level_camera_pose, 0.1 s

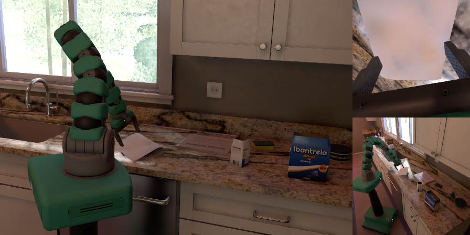R -202 544 1686, 29 90 32, -63 43 -64, 97. Camera 619, 1 26 97, 100 -3 0
R450636671529590532437543436097

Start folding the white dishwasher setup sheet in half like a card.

R450636671538587531431549447097
